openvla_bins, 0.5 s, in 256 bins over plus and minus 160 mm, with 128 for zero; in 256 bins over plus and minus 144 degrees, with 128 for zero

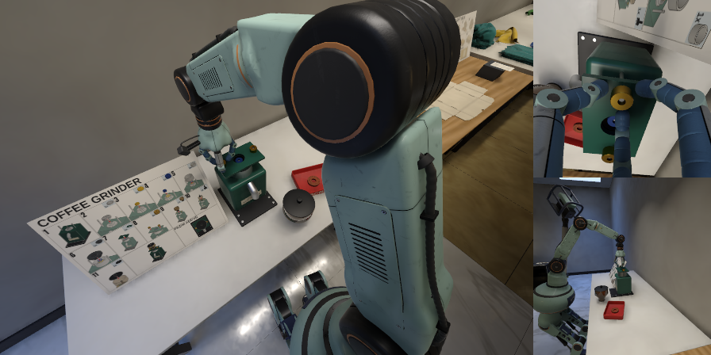R -140 -47 606, 0 60 80, -25 -78 58, 34, tips 0 -25 147, 22 13 146, -22 13 146. Base. Head -22 53. Camera 1452, 0 -60 -80

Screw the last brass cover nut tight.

128 128 128 128 94 82 61 128 128 128 128 128 128 128 128 128 128 128 128 128 128
